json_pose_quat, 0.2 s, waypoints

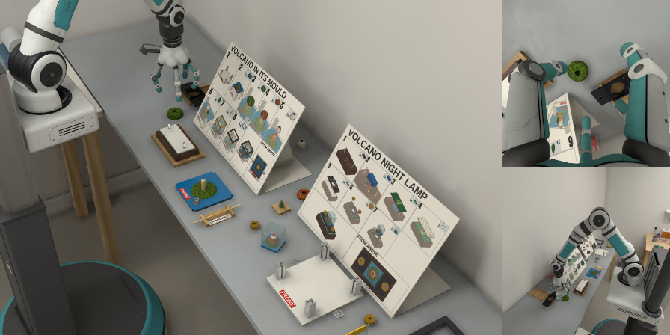R 521 122 970, -1 -1 -100, 100 -7 -1, 104, tips 0 -58 147, 82 -27 147, 37 50 147, -35 49 146, -82 -27 147. Base. Camera -339 -1595 2196, 43 64 -64, 83 -56 0
{"arm": {"position": [0.521, 0.122, 0.970], "rotation": [0.000, 0.732, 0.681, -0.004], "gripper": 0.104, "thumb": [0.000, -0.058, 0.147], "index": [0.082, -0.027, 0.147], "middle": [0.037, 0.050, 0.147], "ring": [-0.035, 0.049, 0.146], "little": [-0.082, -0.027, 0.147]}, "base": [0.000, 0.000, 0.000]}

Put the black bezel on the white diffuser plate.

{"arm": {"position": [0.566, 0.147, 0.957], "rotation": [0.000, 0.730, 0.684, -0.001], "gripper": 0.101, "index": [0.081, -0.026, 0.147], "middle": [0.035, 0.048, 0.147], "ring": [-0.034, 0.048, 0.147], "little": [-0.080, -0.026, 0.147]}}
